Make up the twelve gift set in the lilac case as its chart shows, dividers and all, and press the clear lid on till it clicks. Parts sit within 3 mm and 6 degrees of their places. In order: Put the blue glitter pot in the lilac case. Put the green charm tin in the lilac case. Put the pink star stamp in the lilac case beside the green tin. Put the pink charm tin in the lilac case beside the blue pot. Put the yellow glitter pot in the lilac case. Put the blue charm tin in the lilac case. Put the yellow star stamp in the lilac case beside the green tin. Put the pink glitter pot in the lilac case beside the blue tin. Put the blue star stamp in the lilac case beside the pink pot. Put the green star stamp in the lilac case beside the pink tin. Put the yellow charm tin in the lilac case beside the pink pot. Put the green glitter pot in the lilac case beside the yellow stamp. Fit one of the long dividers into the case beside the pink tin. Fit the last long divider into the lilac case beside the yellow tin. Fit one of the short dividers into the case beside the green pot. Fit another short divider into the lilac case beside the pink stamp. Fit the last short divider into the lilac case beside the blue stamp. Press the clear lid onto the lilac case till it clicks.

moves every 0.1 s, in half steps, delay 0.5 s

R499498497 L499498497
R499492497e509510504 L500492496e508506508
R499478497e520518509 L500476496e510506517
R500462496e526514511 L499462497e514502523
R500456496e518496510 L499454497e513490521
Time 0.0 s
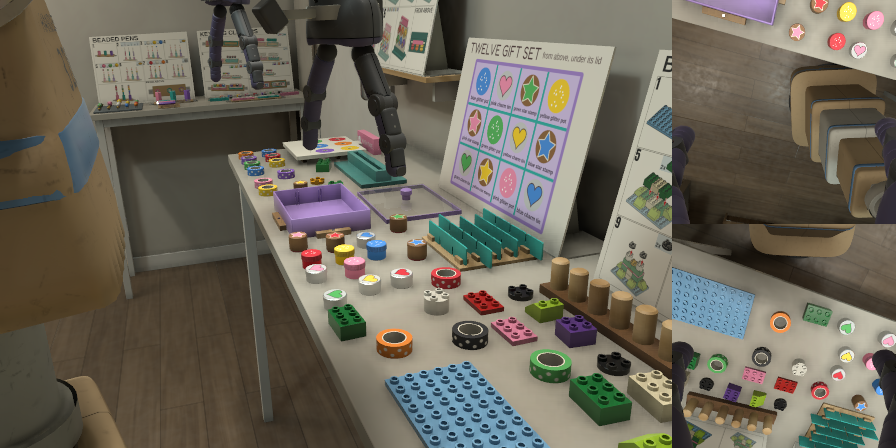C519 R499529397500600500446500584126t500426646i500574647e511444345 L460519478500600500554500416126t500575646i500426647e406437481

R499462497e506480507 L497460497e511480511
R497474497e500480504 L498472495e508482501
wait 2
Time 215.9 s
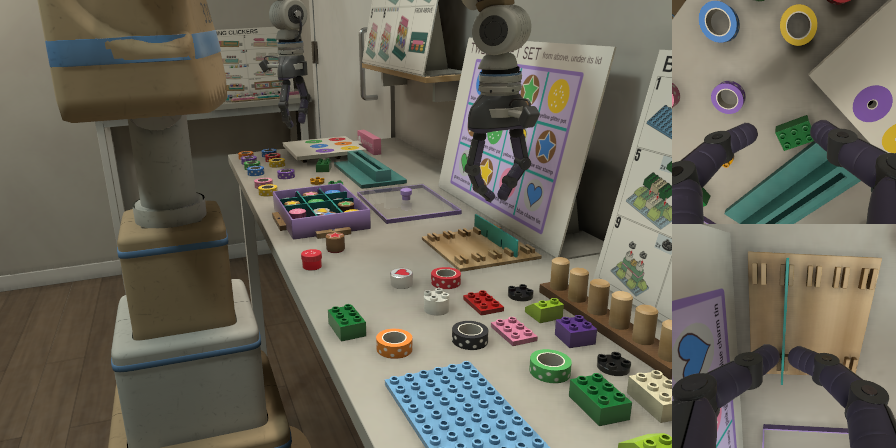C519 R555566476500600500404500473006t500488646i500511646e515474446 L471558613500600500544500590038t500527646i500473647e437466648

R497528497
R496522498
R498516499
R496514498
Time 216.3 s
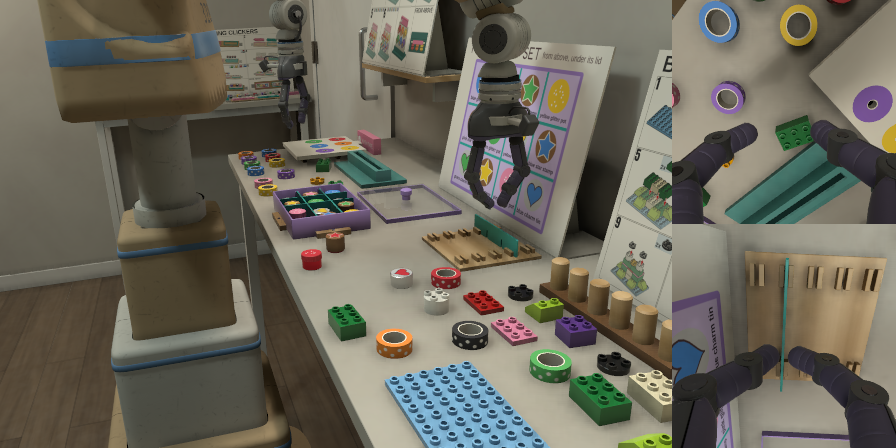C519 R555571476500600500404500473006t500488646i500511646e515478448 L471558613500600500544500590038t500527646i500473647e437466648

R496508498
hold
hold
hold
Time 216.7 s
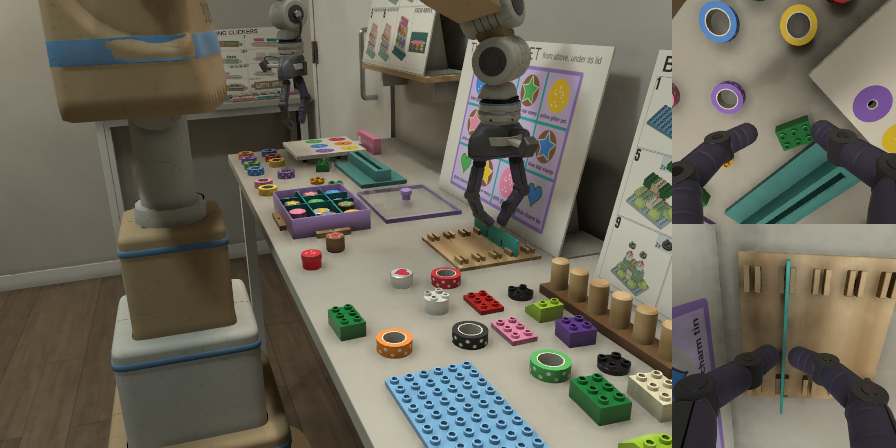C519 R556577476500600500404500473006t500488646i500511646e514481449 L471558613500600500544500590038t500527646i500473647e437466648

Rt500506500i500495500
hold
Rt500506500i500495500
Rt500503498i500496498
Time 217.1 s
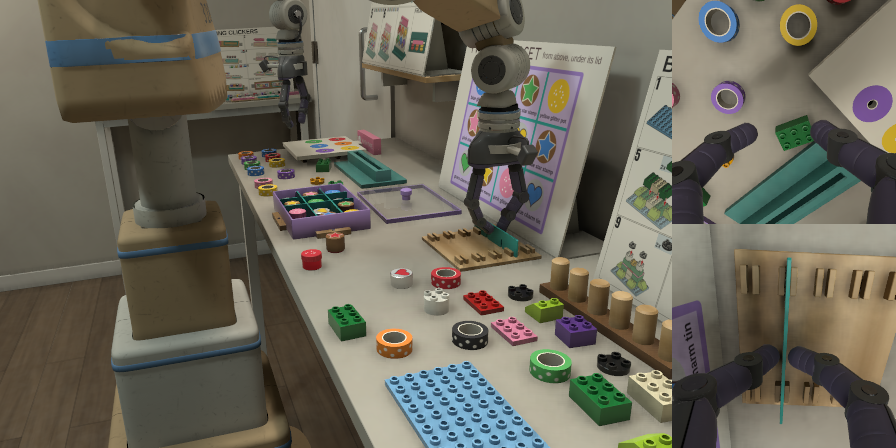C519 R555579476500600500404500473006t500488646i500511646e514483450 L471558613500600500544500590038t500527646i500473647e437466648

Rt500506496i500490495
Rt500510495i500484492
R497488497t500511495i500484492
R497472497
R494452498
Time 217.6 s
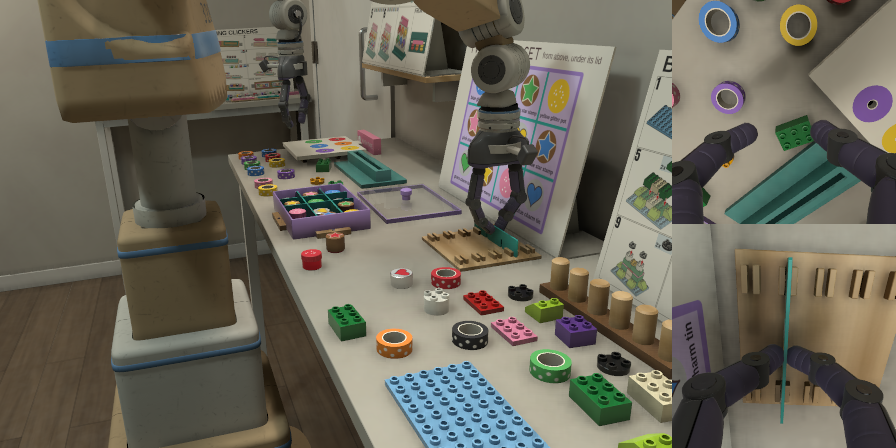C519 R555579476500600500404500473000t500493647i500509647e514483450 L471558613500600500544500590038t500527646i500473647e437466648

R491436501502498501500
R480436507502488501500e501450487
R461448516499476502500e500458489
R439468526499462502500e499468487
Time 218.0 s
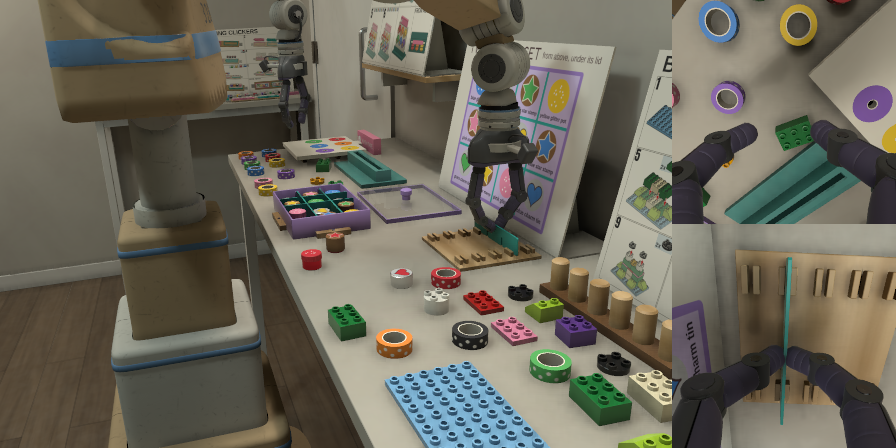C519 R556578476501600500404500473000t500494646i500507646e514482449 L471558613500600500544500590038t500527646i500473647e437466648

R417486537499448502500
R403492544500436500500
R395498549500430500500
R392498550499428502500
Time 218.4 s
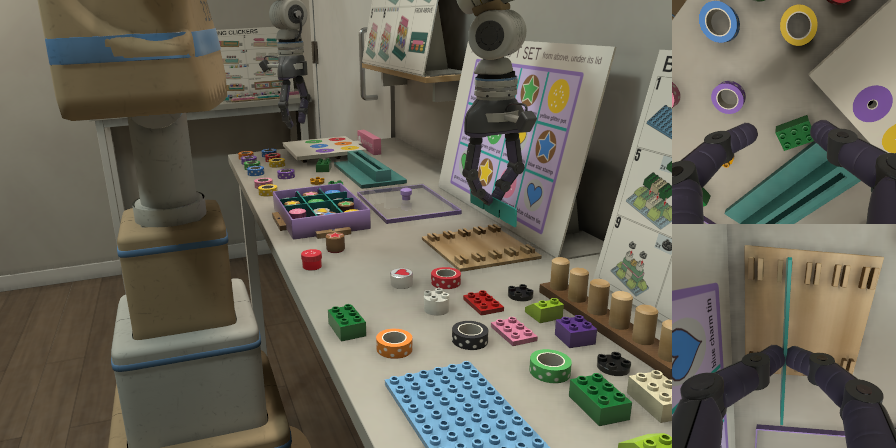C519 R553566477501600501405501468000t500494646i500507646e515474445 L471558613500600500544500590038t500527646i500473647e437465648

R394498550499430502500
R394498550501430503500
R394498550501430503500
R392498550499428502500
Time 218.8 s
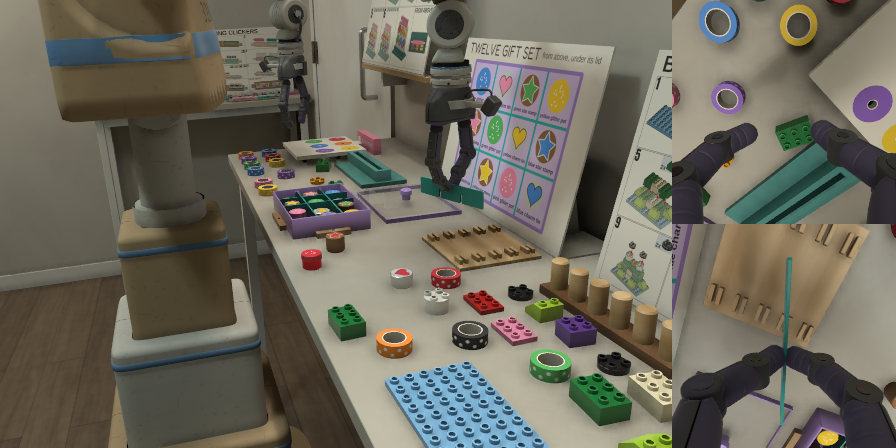C519 R534564486501600500429501430000t500494646i500507646e514468442 L471558613500600500544500590038t500527646i500473647e437466648

R395498549499430502500
R405502544499438502500
R422508536501448503500
R442518523502462501500e487510551
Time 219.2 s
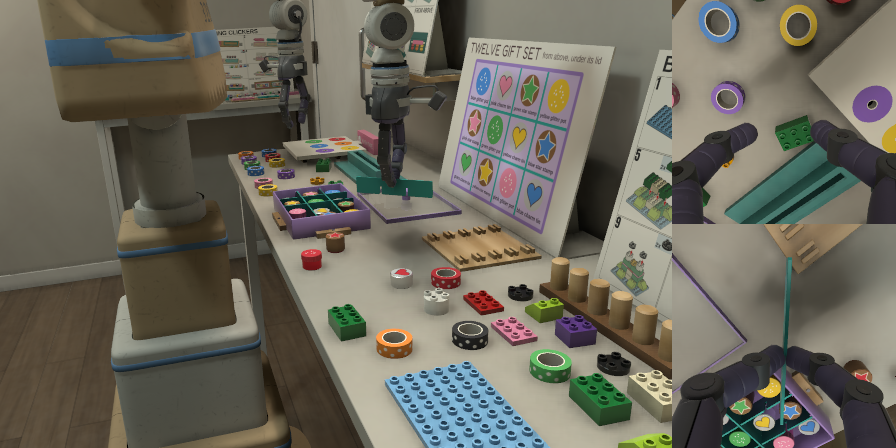C519 R512564497501600500472500404000t500494646i500507646e514467450 L471558613500600500544500590038t500527646i500473647e437466648

R466528514502478501500e492516534
R482528506500490500500e495522522
R493514501500496500500
hold
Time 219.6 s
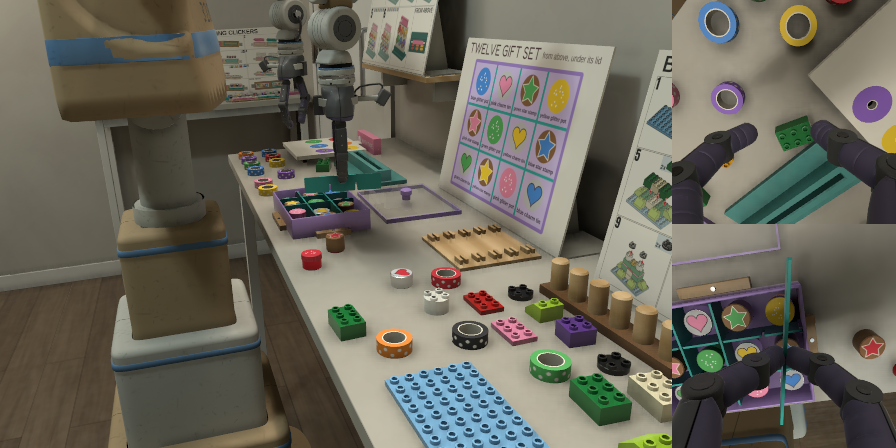C519 R493565506500600500516500401000t500494646i500507646e512468465 L471558614500600500544500590038t500527646i500473647e438466648

hold
hold
hold
R500498496
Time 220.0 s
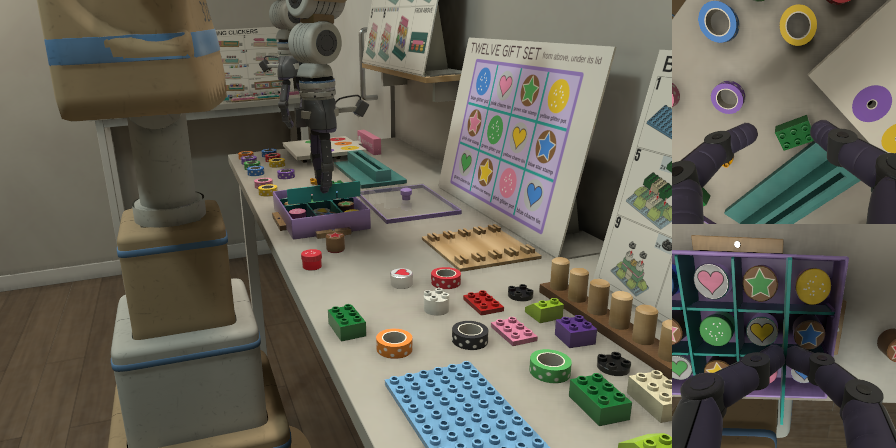C519 R488570509500600500526500404000t500494646i500507646e511470470 L471558613500600500544500590038t500527646i500473647e438465648

hold
hold
R499496497
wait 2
R497500497503502493500
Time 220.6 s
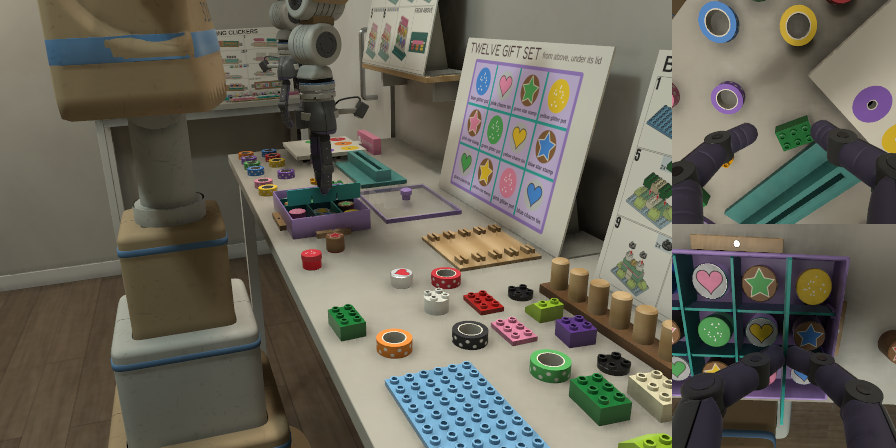C519 R489570509500600500527500404000t500494646i500507646e511471470 L471558613500600500544500590038t500527646i500473647e438465648

R495500496505502487500
R495502496505502489500
R497504497
R497506497
R497504497
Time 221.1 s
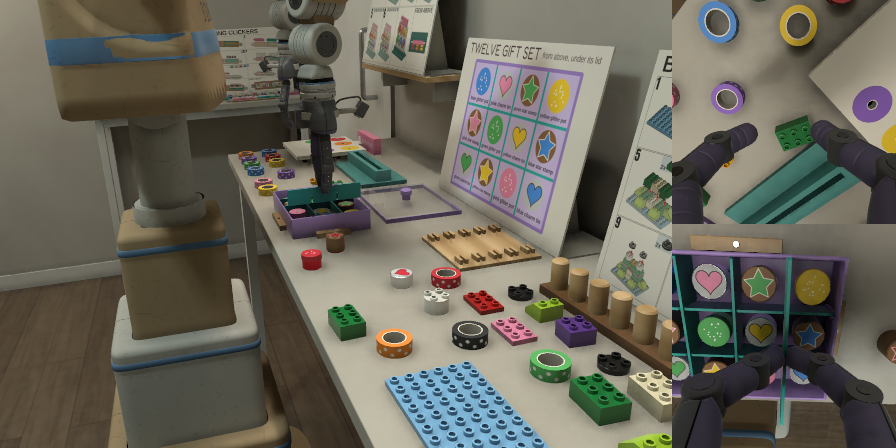C519 R489570509500600500527500404000t500494646i500507646e511471470 L471558613500600500544500590038t500527646i500473647e438465648

R495502496
R493502497
hold
R497500497499500502500
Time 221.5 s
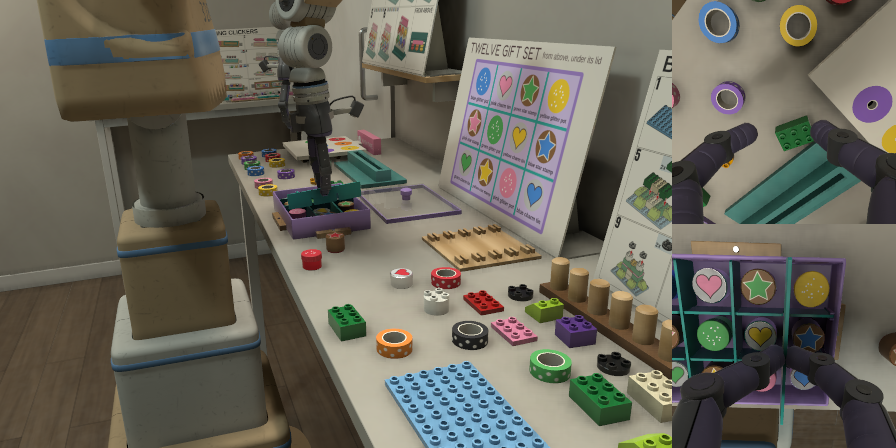C519 R489571508507600502525501403000t500494646i500507646e511472472 L471558613500600500544500590038t500527646i500473647e438465648

R499500497498500506500
R501502498498500506500
R501502498499500506500
R499504497499500506500
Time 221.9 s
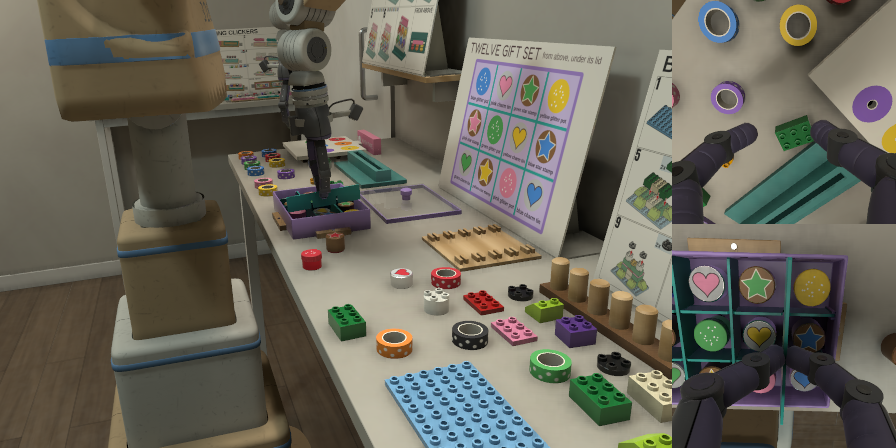C519 R488572508507600502525501403000t500494646i500507646e511472472 L471558613500600500544500590038t500527646i500473647e438465648

R501504498
R503504497498500504500
hold
hold
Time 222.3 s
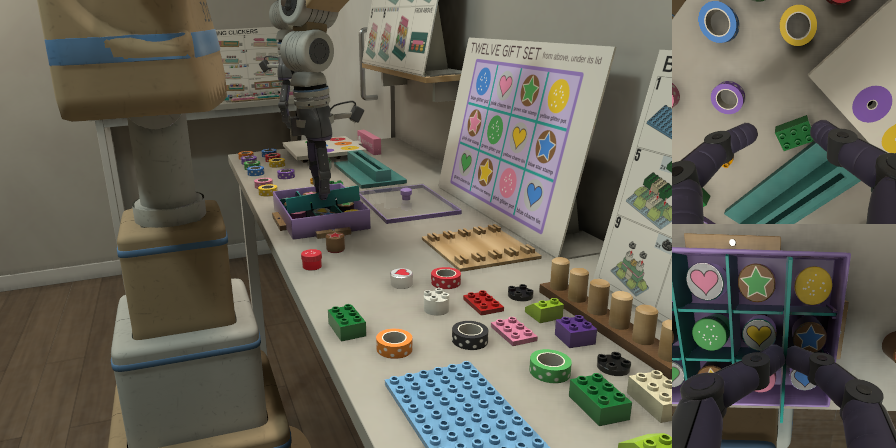C519 R488572508504600501525500403000t500494646i500507646e511473471 L471558613500600500544500590038t500527646i500473647e438465648

hold
R498504499
R498512499
R498514499
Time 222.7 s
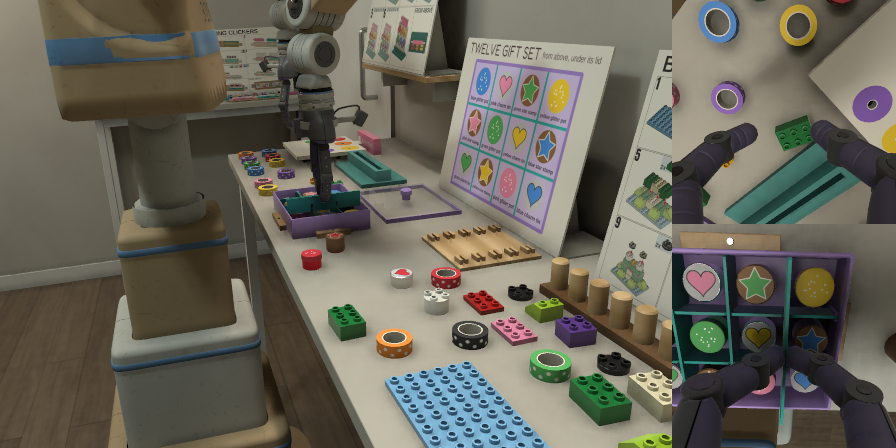C519 R488573508501600500525500403000t500494646i500507646e511474470 L471558613500600500544500590038t500527646i500473647e438465648

R499512497
hold
hold
hold
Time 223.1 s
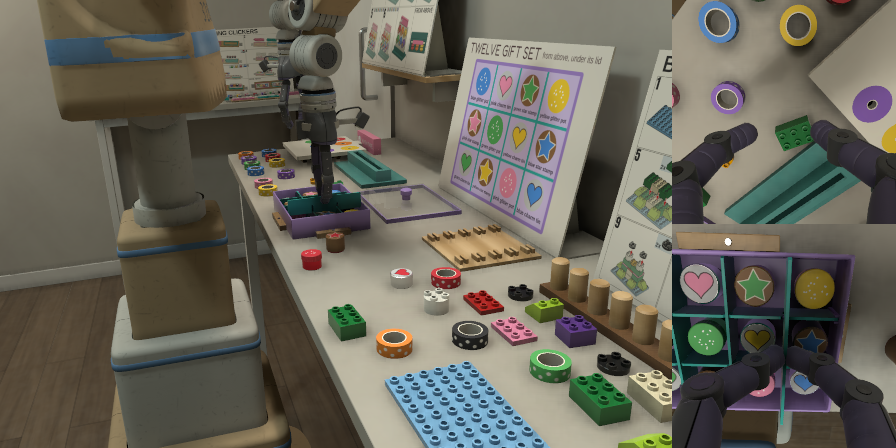C519 R489574508500600500525500403000t500494646i500507646e511474470 L471558613500600500544500590038t500527646i500473647e438465648

Rt500505498i500492496
Rt500501500i500499500
Rt500498500i500502500
Rt500496500i500504500
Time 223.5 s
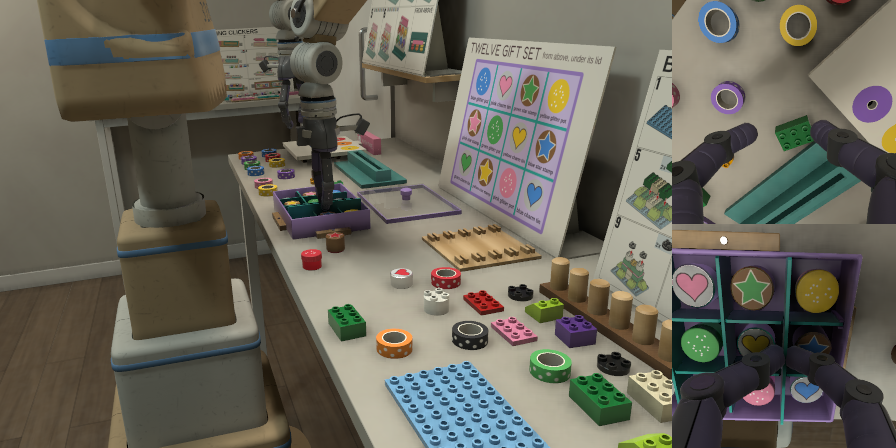C519 R489577508500600500525500403000t500494646i500507646e511477470 L471558613500600500544500590038t500527646i500473647e438465648

Rt500496499
Rt500497500
Rt500498500
hold
R498492499t500499500
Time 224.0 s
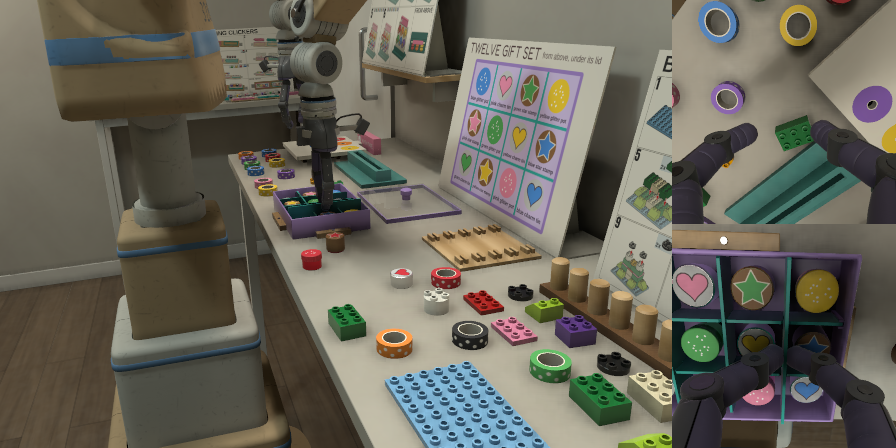C519 R489577508500600500525500403001t500492646i500509647e511476470 L471558613500600500544500590038t500527646i500473647e438465648

R498482499
R497474497
R497472497
R499478497
R499488497
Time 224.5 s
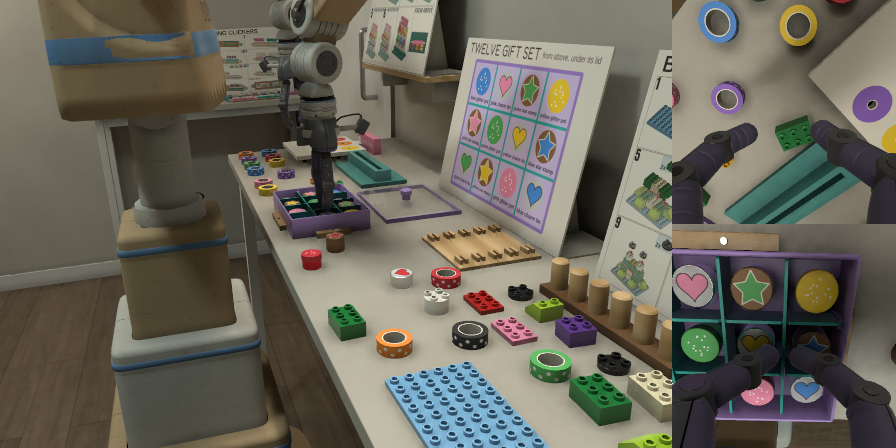C519 R489577508500600500525500403007t500488646i500512647e511476470 L471558613500600500544500590038t500527646i500473647e438465648

hold
hold
R501476498500502500500t500494500i500506500
R503458499500506500500t500487500i500514500
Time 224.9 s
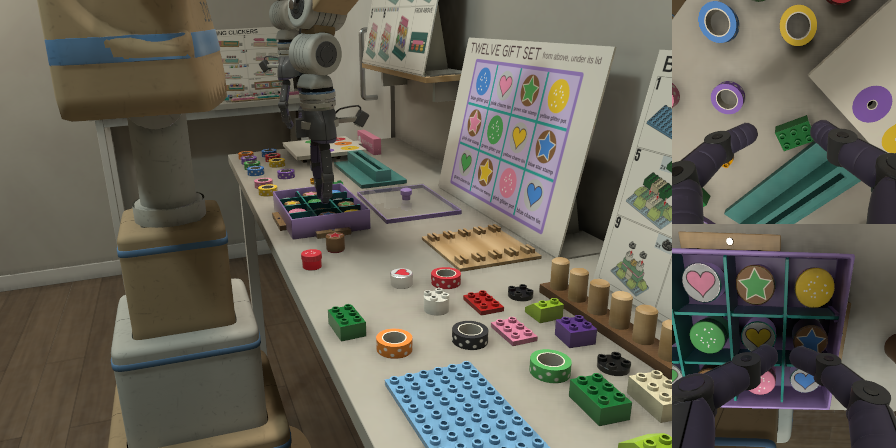C519 R488573508500600500525500403008t500487646i500512647e511473470 L471558613500600500544500590038t500527646i500473647e438465648

R514450504500522500500
R525458508500540500500t500493500i500508500
R538472512500560500500
R548488514500574500500
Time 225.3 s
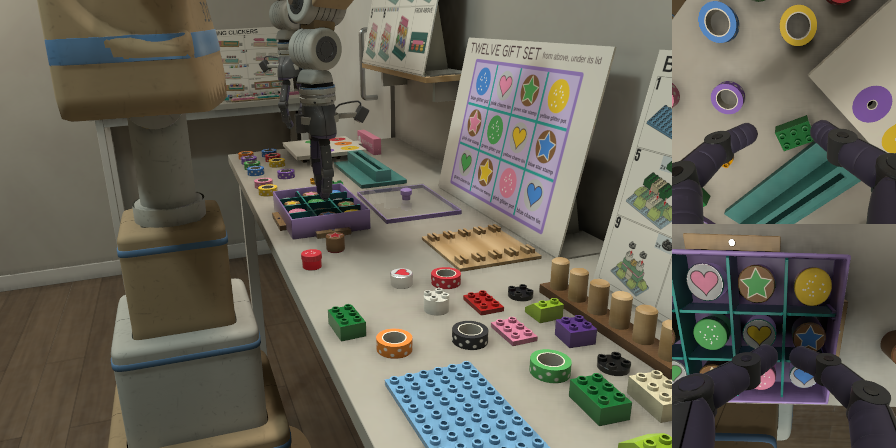C519 R488571508500600500525500403008t500487646i500512647e511471469 L471558613500600500544500590038t500527646i500473647e438465648

R556498517500584500500
R557498520500588500500
R559498519500592500500
R559498519501592498500e498506510
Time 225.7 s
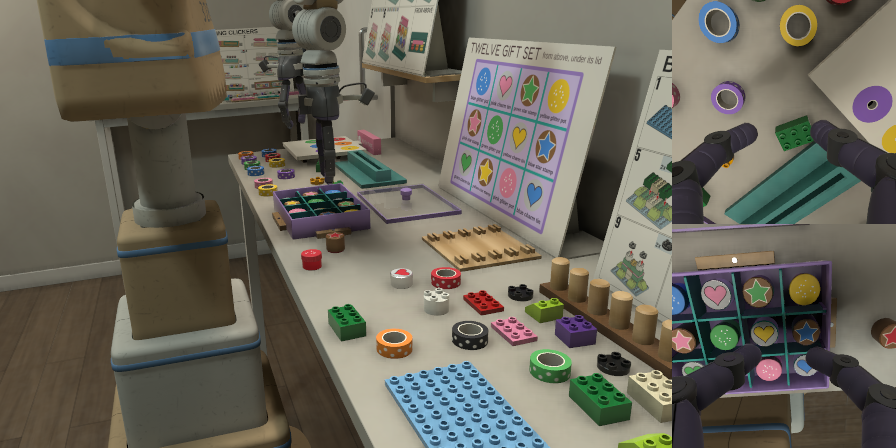C519 R491563509500600500511500401033t500475646i500524647e511467468 L471558613500600500544500590038t500527646i500473647e438465648

R558498518501590498500e495494517
R555496519501584498500e492498523
R544496514501566498500e494506519
R529498508501546498500
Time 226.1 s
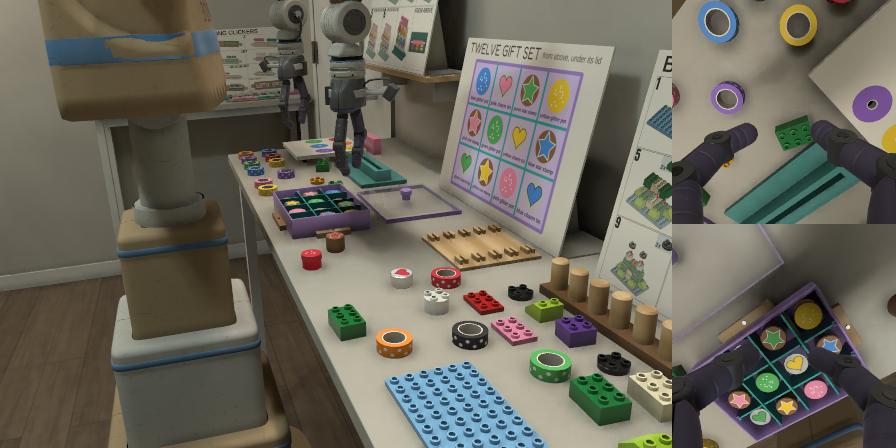C519 R504562514500600500448500415034t500474646i500525647e512469467 L471558613500600500544500590038t500527646i500473647e438465648

R514498502501526498500
hold
hold
hold
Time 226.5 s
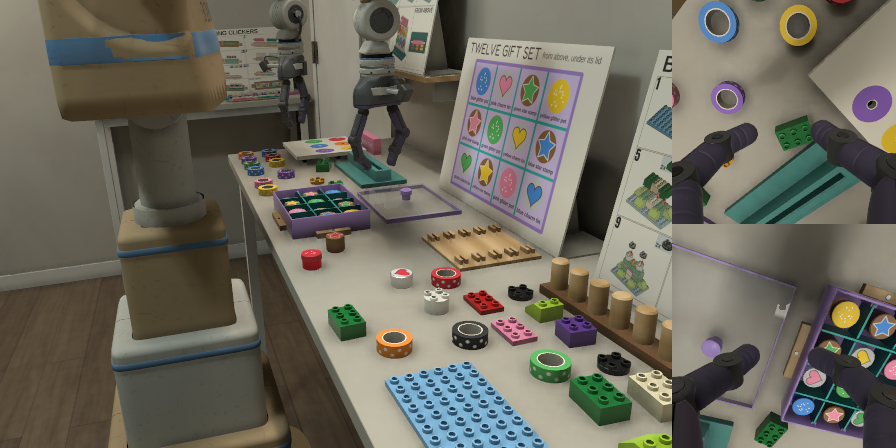C519 R516562518499600500408499461034t500474646i500525647e511469470 L471558613500600500544500590038t500527646i500473647e438465648

B500504500
B499515500
L497498501 B498528500
R496496505 B498534500
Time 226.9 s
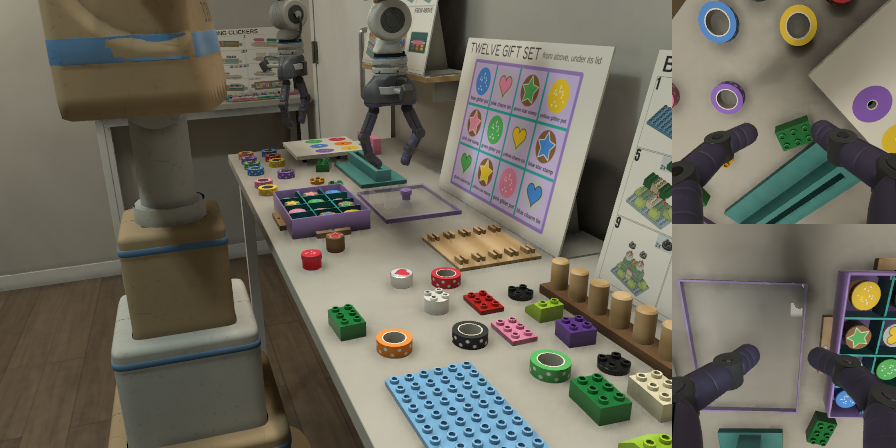C519 R519562519500600500403500476034t500474646i500525647e511470471 L471558613500600500544500590038t500527646i500473647e438465648

B498528500
hold
hold
hold
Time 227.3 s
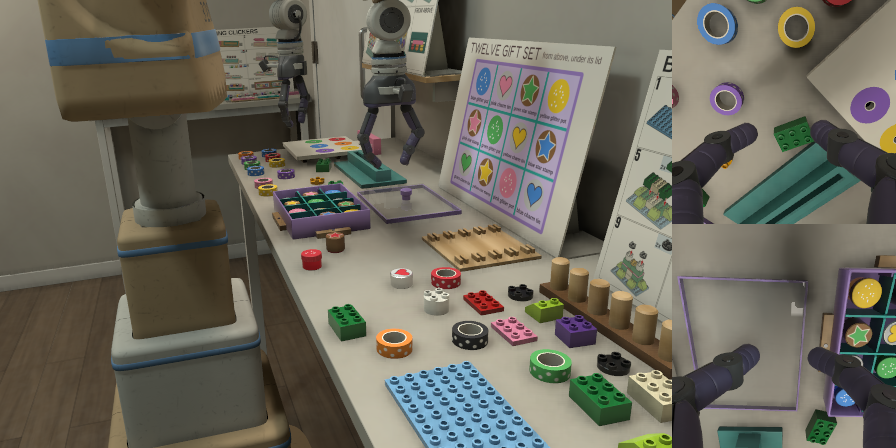C519 R518562522500600501403500476034t500474646i500525647e509470476 L470558616500600501544499590038t500527646i500473647e436465653

hold
hold
hold
hold
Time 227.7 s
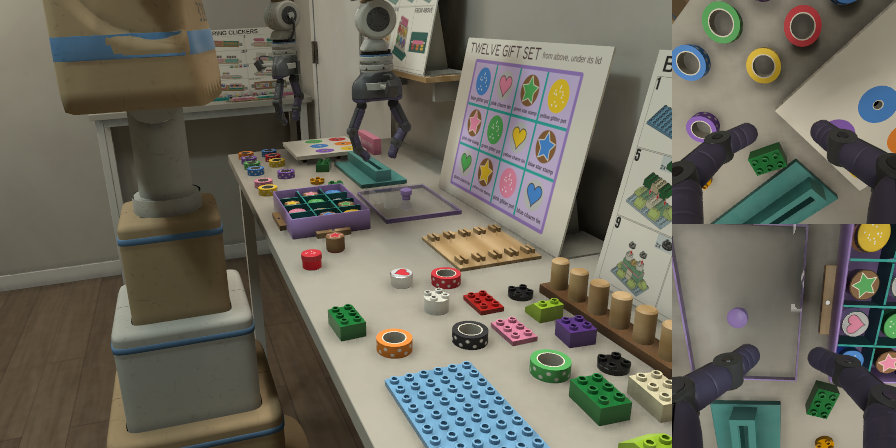C519 R514562533501600499403500476034t500474646i500525647e507470483 L466559628501600499544500590038t500527646i500473647e433465660

hold
hold
R523506503
R545514512
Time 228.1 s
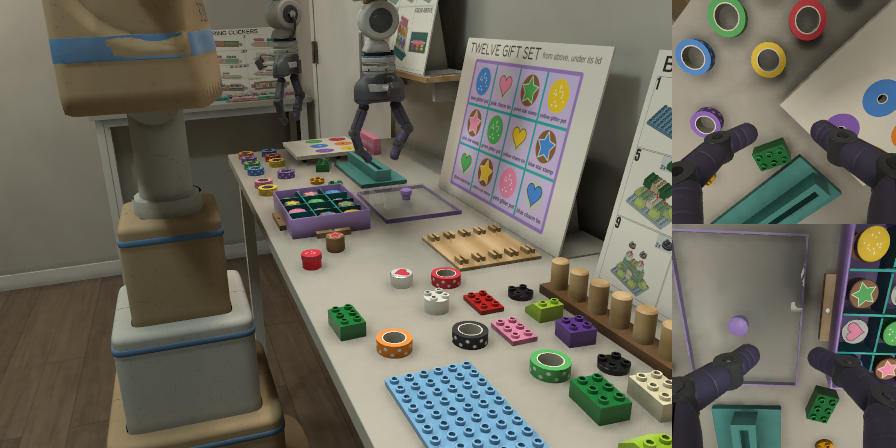C519 R515562531500600500403500476034t500474646i500525647e506470483 L466558626500600500544500590038t500527646i500473647e433466660

R557520515
R550518510 L498498499
R533510505
hold
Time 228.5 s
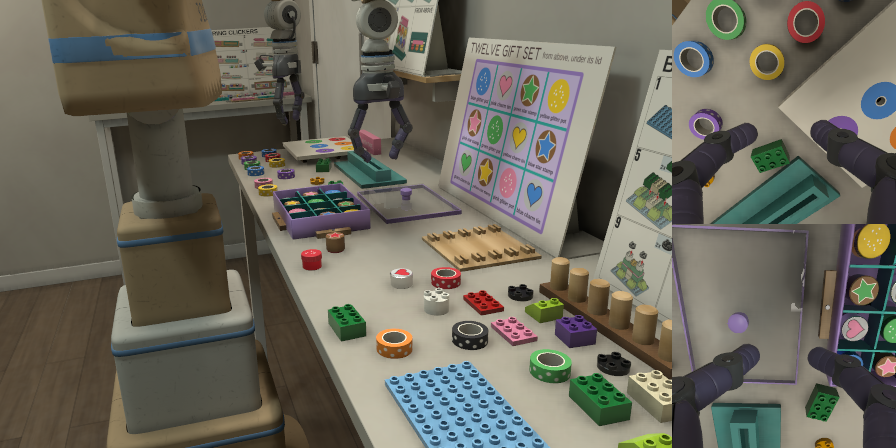C519 R515562531500600500403500476034t500474646i500525647e506470484 L467558626500600500544500590038t500527646i500473647e433465660

hold
hold
hold
hold
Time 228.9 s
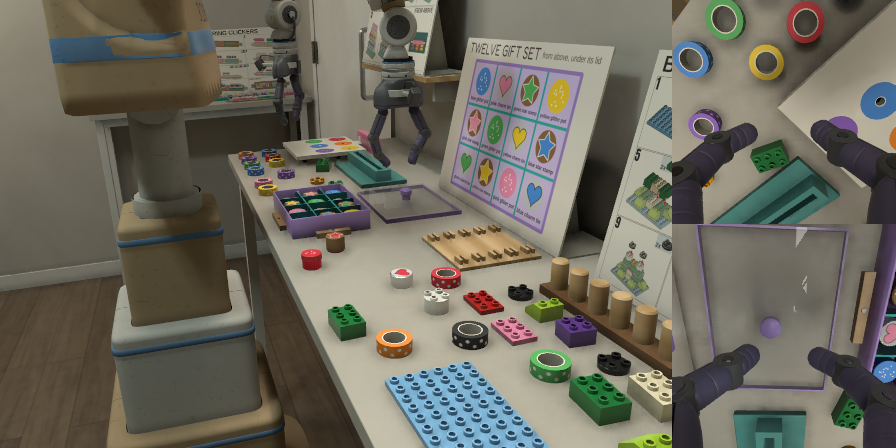C519 R525566534500600500403499476034t500474646i500525647e504473489 L466558626500600500544500590038t500527646i500473647e433466660

R500514496
R500530496
R499540497
R499540497
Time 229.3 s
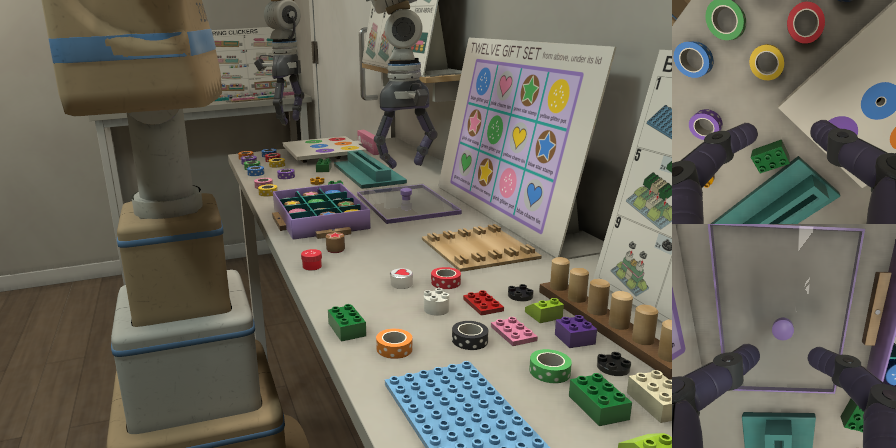C519 R527566535500600500403500476034t500474646i500525647e504474490 L466558626500600500544500590038t500527646i500473647e433466660

R497538497
R497534497
R499530497
R497526497
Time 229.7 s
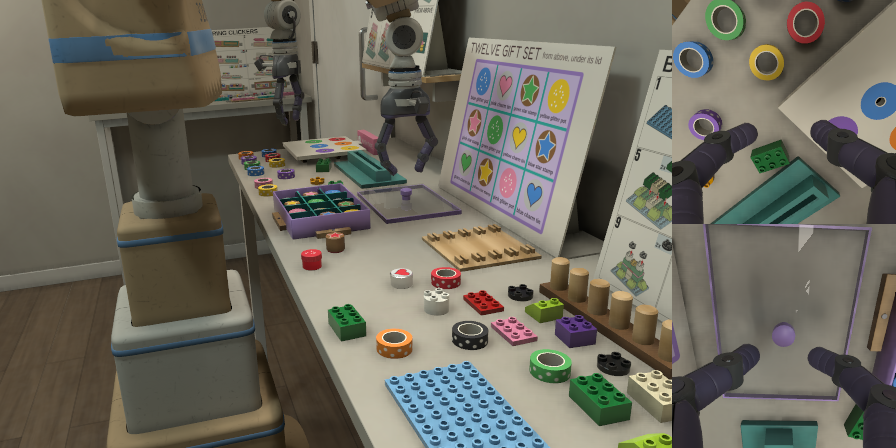C519 R527570535500600500403500476034t500474646i500525647e504476491 L466558626500600500544500590038t500527646i500473647e433466660

R497514497
hold
hold
R497496497500498500500
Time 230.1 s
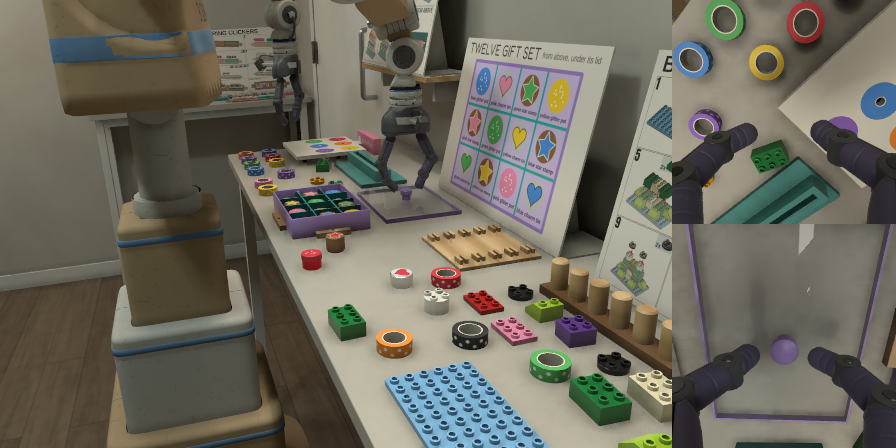C519 R527579535500600500403500476034t500474646i500525647e502483494 L466558626500600500544500590038t500527646i500473647e433466660

hold
hold
hold
hold
hold
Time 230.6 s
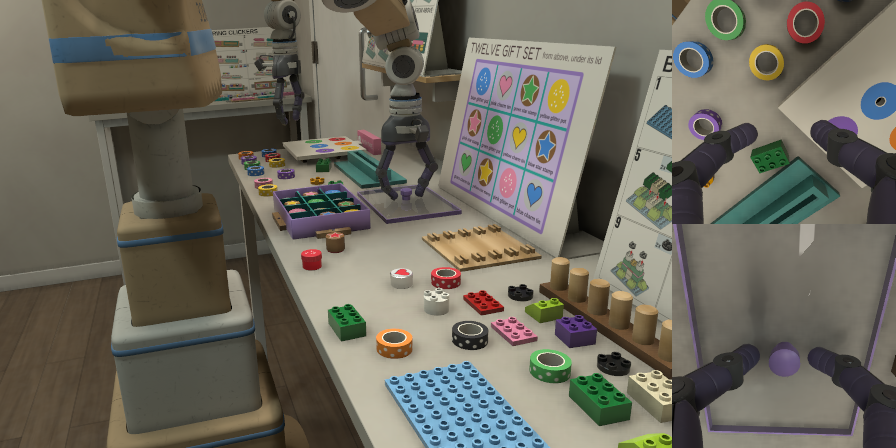C519 R527582535500600500403500476034t500474646i500525647e501485494 L466558626500600500544500590038t500527646i500473647e433466660

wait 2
Rt500505500i500495500
hold
Rt500505500i500495500
Rt500505500i500495500
Rt500505500i500495500
Rt500505500i500495500
Rt500502499i500496499
